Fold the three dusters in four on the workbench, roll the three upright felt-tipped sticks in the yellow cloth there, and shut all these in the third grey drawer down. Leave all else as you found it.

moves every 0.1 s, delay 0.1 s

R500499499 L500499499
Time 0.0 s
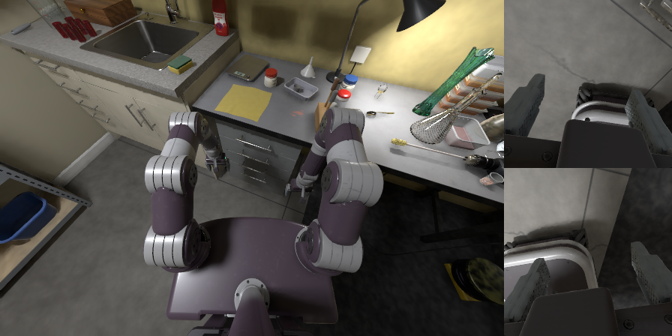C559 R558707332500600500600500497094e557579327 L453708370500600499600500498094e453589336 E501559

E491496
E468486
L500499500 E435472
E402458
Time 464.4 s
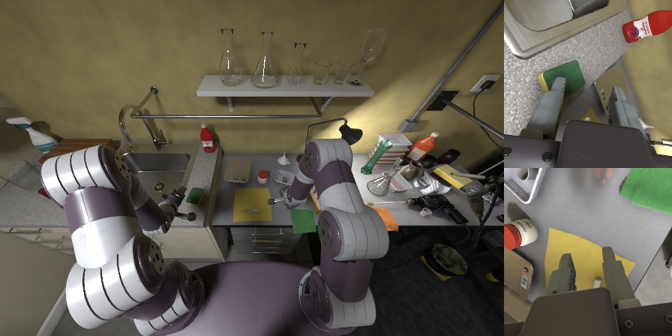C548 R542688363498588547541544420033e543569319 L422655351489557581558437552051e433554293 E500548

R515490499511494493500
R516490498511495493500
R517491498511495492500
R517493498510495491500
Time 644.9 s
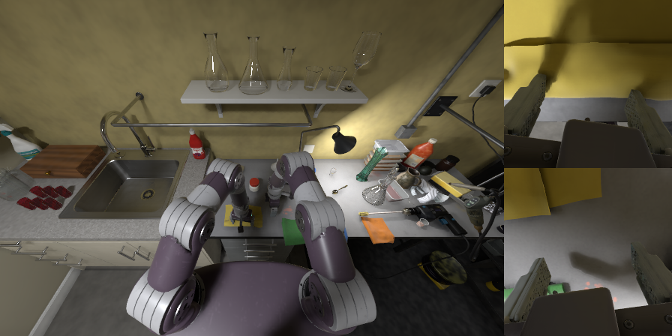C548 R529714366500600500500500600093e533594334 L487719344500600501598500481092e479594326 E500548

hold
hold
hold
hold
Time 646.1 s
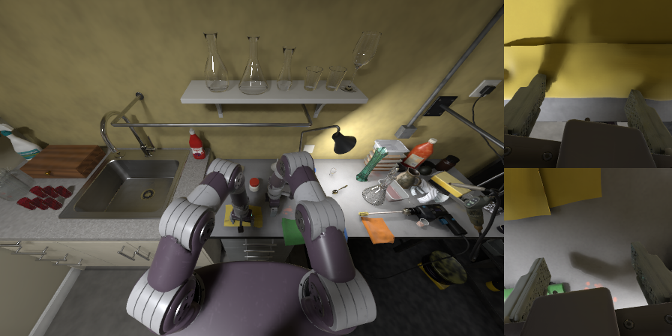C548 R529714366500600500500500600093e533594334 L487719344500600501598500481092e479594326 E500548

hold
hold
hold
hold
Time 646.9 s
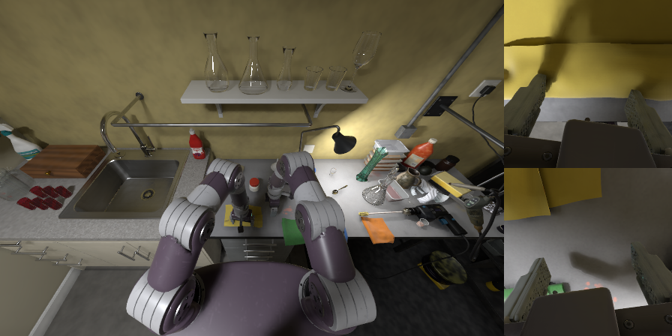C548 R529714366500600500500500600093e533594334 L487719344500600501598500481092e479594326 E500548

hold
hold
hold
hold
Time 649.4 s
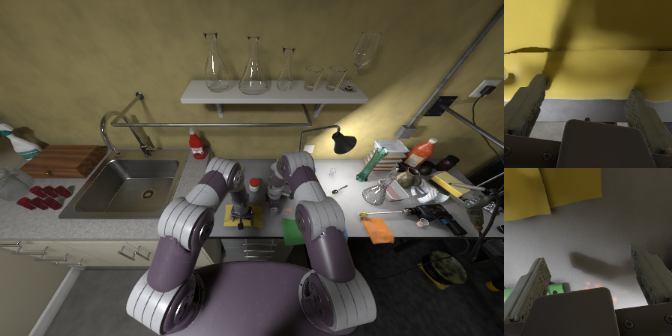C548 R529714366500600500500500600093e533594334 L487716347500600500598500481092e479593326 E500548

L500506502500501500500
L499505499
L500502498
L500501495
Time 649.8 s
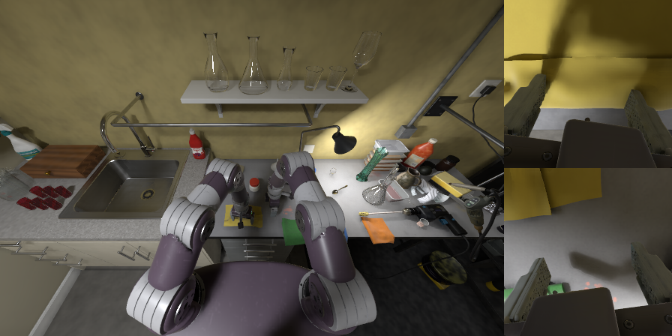C548 R529714366500600500500500600093e533594334 L487719348500600500598500480092e479595327 E500548

L500501492
L500501491
L499501491
L499501491
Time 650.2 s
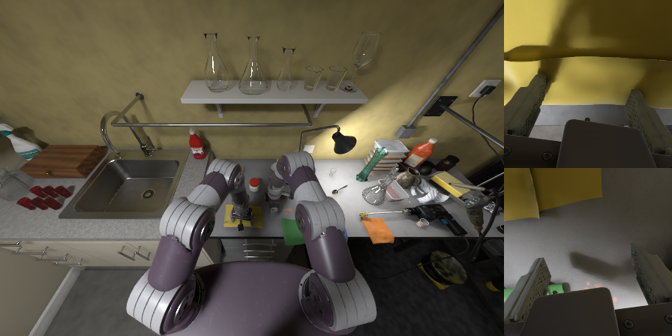C548 R529714366500600500500500600093e533594334 L487719346500600500598500480092e479595326 E500548

L500501491
L500501491
L499501491
hold
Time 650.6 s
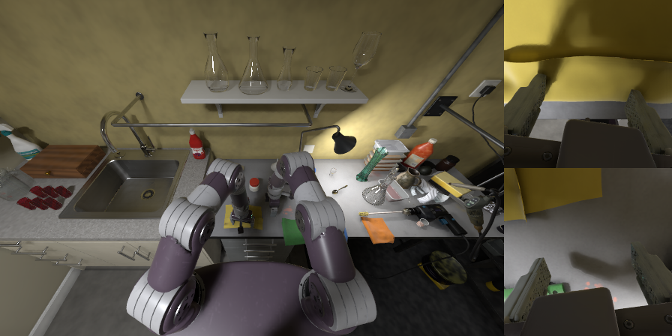C548 R529714366500600500500500600093e533594334 L487719343500600500598500480092e480594325 E500548

hold
hold
hold
hold
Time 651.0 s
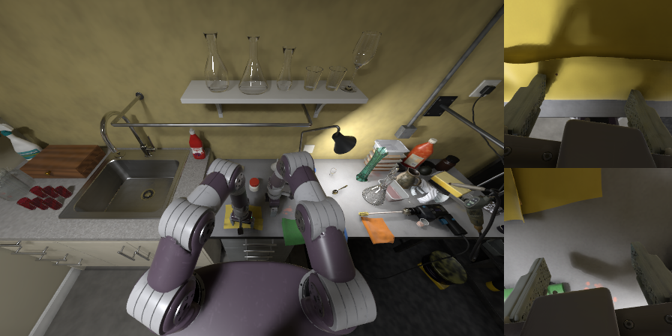C548 R529714366500600500500500600093e533594334 L487719342500600500598500480092e480594325 E500548

L500496498500499500500
L500493500500498500500
L499493509500495500500
L499494519499492500500
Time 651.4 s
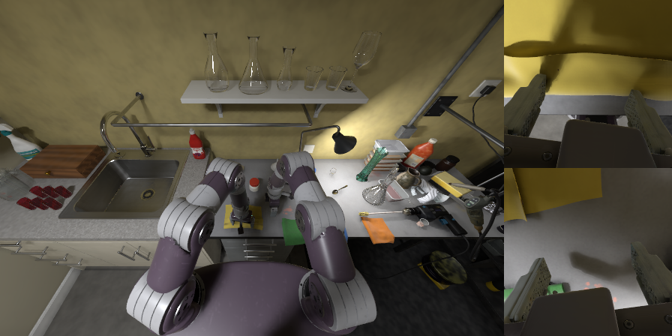C548 R529714366500600500500500600093e533594334 L487717342500600500598500482092e480592325 E500548

L500497524500491500500
L499500523500492500500
L499502516500494500500
L500503507
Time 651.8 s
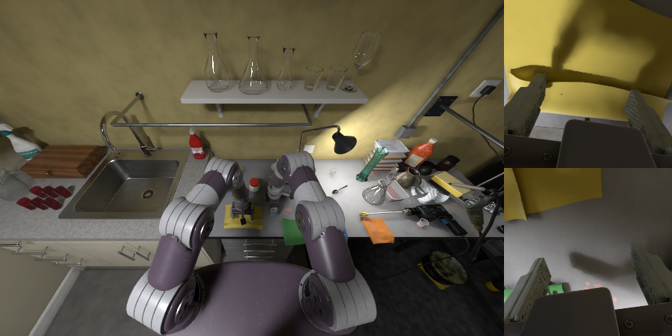C548 R529714366500600500500500600093e533594334 L487716352500600500600500495092e478594327 E500548

L500505501501499500500
L500506500
L500507499
L500507498
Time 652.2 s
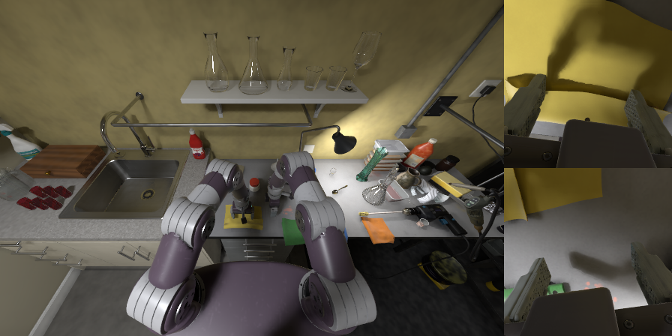C548 R529714366500600500500500600093e533594334 L487719354500600500600500497092e478597328 E500548

L500506498
L500505497
L499504497
L499502497
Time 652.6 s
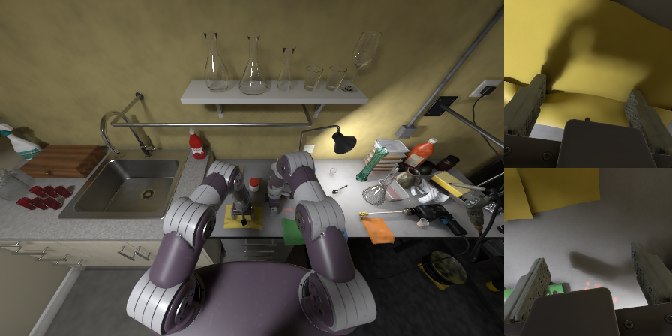C548 R529714366500600500500500600093e533594334 L487722353500600500600500496092e478599328 E500548

hold
L500500498
hold
hold
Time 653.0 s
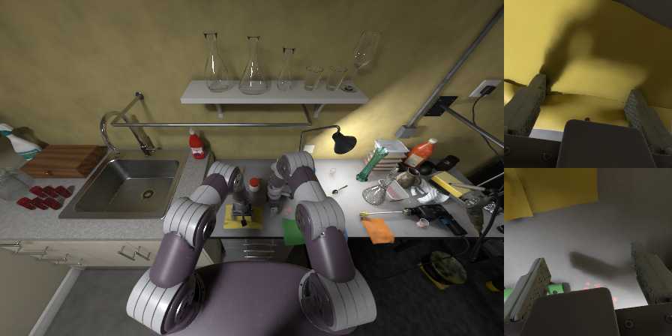C548 R529714366500600500500500600093e533594334 L487722352500600500600500496092e478600328 E500548

hold
hold
L500498501
L500496502
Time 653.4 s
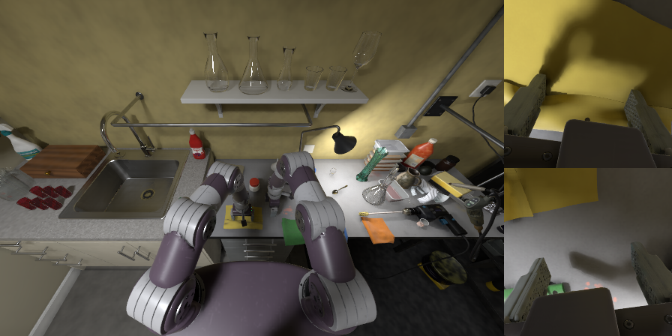C548 R529714366500600500500500600093e533594334 L487722352500600500600500496092e478600328 E500548

L500492501
L500489500
L500487498
L499487494500502500500
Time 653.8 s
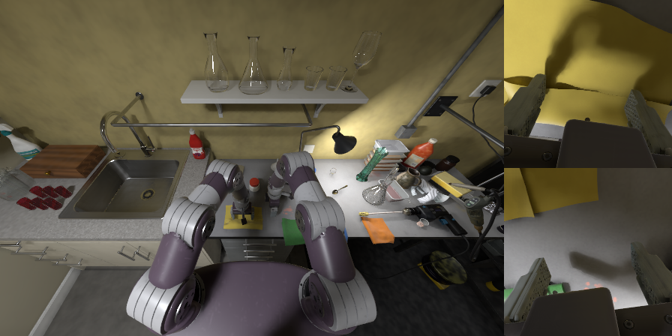C548 R529714366500600500500500600093e533594334 L487719353500600500600500496092e478598328 E500548

L499492487500503500500
L500496481500504500500
L501498480500504500500
L501501481
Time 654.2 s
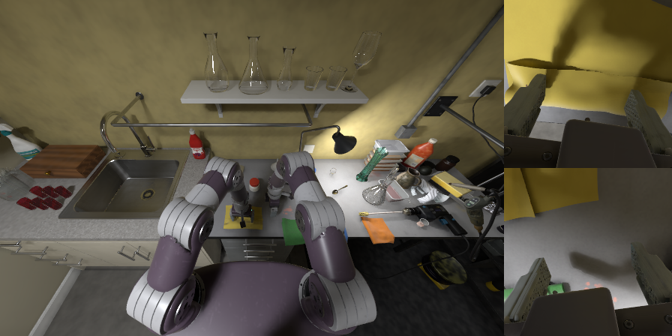C548 R529714366500600500500500600093e533594334 L487716347500600501600500492092e478593326 E500548

L500505487499501500500
L499507493
L500505497
L500503499
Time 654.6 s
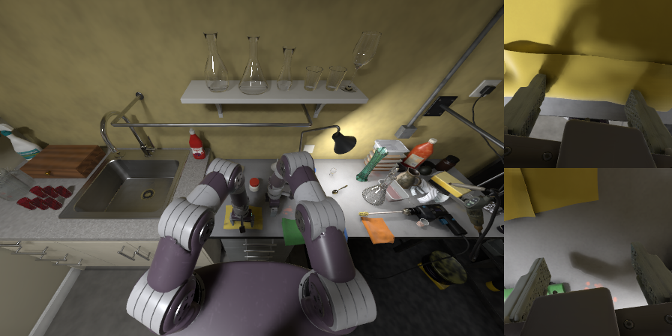C548 R529714366500600500500500600093e533594334 L487718343500600500599500490092e479593325 E500548

hold
hold
hold
hold
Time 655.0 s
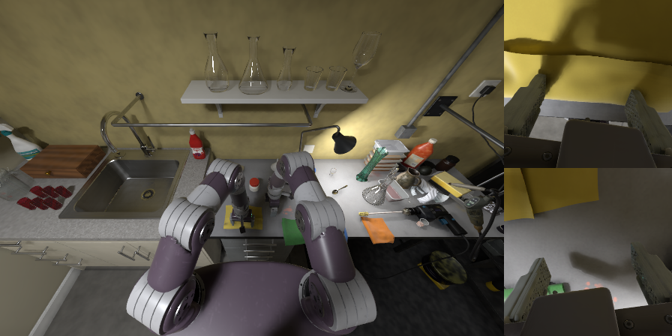C548 R529714366500600500500500600093e533594334 L487719343500600500600500490092e480594326 E500548

hold
hold
hold
hold
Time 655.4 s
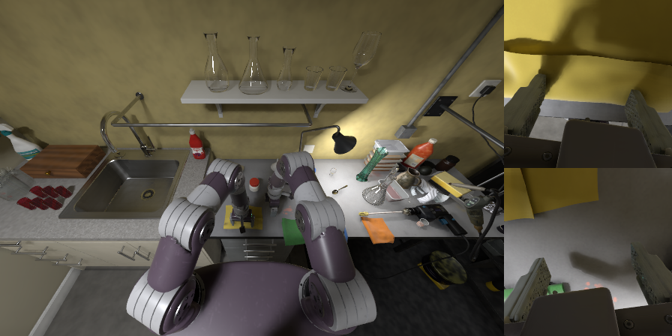C548 R529714366500600500500500600093e533594334 L487719343500600500600500490092e480594325 E500548

hold
hold
L500501502
L500501505
L499501507
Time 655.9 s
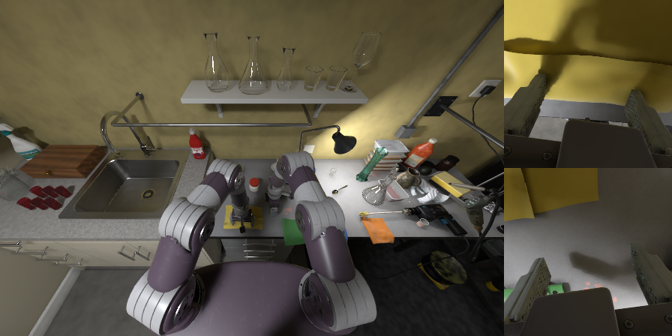C548 R529714366500600500500500600093e533594334 L487719344500600500600500490092e480594326 E500548

L499501508
L500501507
L500501507
L499501508
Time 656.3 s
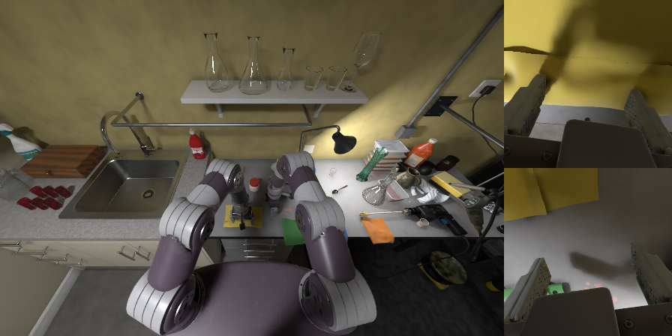C548 R529714366500600500500500600093e533594334 L487718347500600500599500490092e479595327 E500548

L499501508
L500501508
L500501507
hold
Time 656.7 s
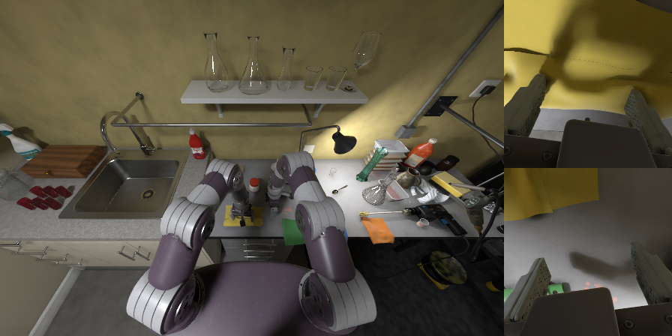C548 R529714366500600500500500600093e533594334 L487719351500600500599500490092e478596327 E500548

L500501501
hold
hold
hold
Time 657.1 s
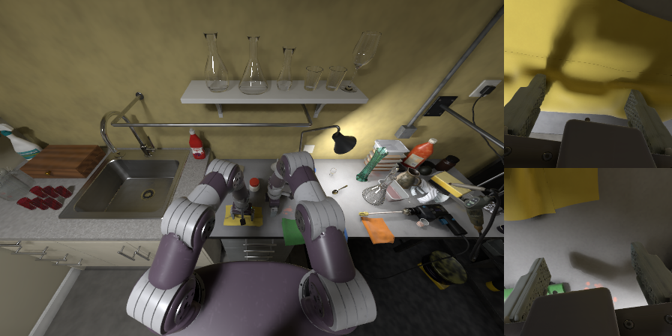C548 R529714366500600500500500600093e533594334 L487719352499600500599501490092e478596328 E500548

hold
hold
hold
hold
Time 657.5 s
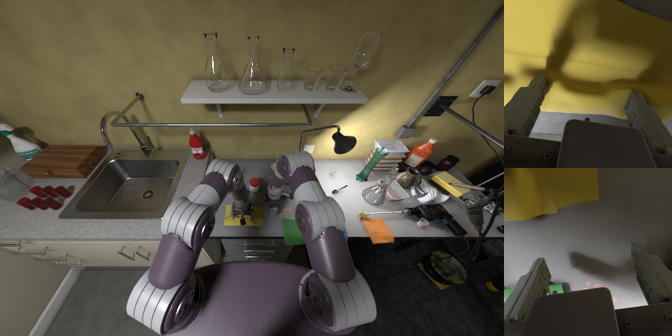C548 R529714366500600500500500600093e533594334 L487719352499600500599501490092e478596328 E500548

hold
hold
hold
hold
